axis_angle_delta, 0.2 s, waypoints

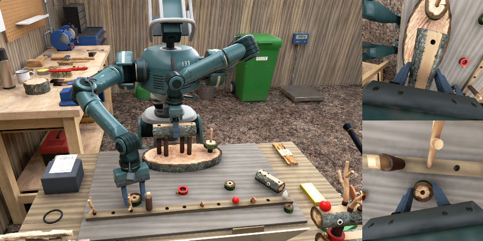R 600 -180 875, 14 4 -99, 28 -96 0, 47. L 375 -16 1009, 0 1 -100, 100 0 0, 57. Base. Camera 1350 -120 1556, -88 12 -46, 13 99 1

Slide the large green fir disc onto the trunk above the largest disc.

right position: 0.0 0.0 0.0; gripper: 3.8
left position: -0.1 -0.1 -0.6; rotation: 0.01 -0.06 -1.00 0.5; gripper: 6.9
base: 0.0 0.0 0.0
